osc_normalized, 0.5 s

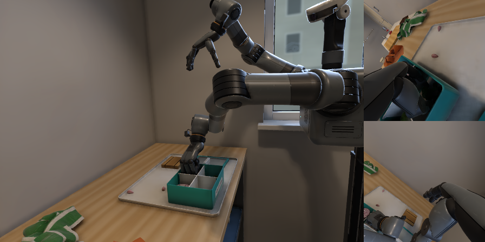R 504 51 477, 0 0 -100, 100 0 0, 96, tips 17 -13 122, 29 106 123, 6 107 125, -18 107 121. L 538 148 41, -19 -2 -98, -35 -93 9, 16, tips 16 -24 124, 25 -68 125, 6 -45 64, -14 -42 57. Base. Camera 271 928 427, 35 -92 -19, -94 -35 -6

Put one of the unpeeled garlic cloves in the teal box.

[0.000, 0.000, 0.000, 0.000, 0.000, 0.000, -1.00, 0.000, 0.000, 0.000, 0.000, 0.000, 0.000, 0.000, 0.000, 0.000, 0.000, 0.000, 0.000, 0.007, 0.007, 0.351, 0.006, -0.058, -0.078, 0.56, -0.001, 0.026, 0.002, 0.001, -0.026, 0.002, 0.000, 0.004, 0.030, -0.001, 0.006, 0.026, 0.000, 0.000, 0.000]
